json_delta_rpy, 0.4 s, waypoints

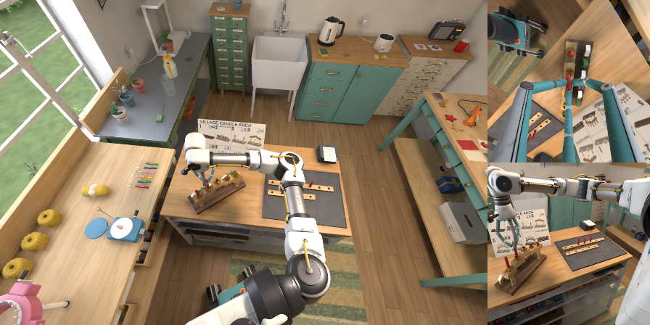R 584 -57 260, 0 0 -100, 97 -25 0, 10, tips 0 -11 199, 9 6 200, -11 6 199. Base. Camera 55 -21 1174, 51 -23 -83, -40 -91 1

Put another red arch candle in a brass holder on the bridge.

{"arm": {"position": {"x": -1.3, "y": -0.6, "z": -9.4}, "rotation": {"roll": 2.2, "pitch": -0.9, "yaw": 0.0}, "grip": 0.00, "thumb": {"thumb_x": 0.0, "thumb_y": 4.4, "thumb_z": -0.7}, "index": {"index_x": -7.4, "index_y": -4.1, "index_z": -2.9}, "middle": {"middle_x": 6.9, "middle_y": -3.3, "middle_z": -2.6}}, "base": {"forward": 0.1, "left": 0.1, "turn_left": 0.0}}
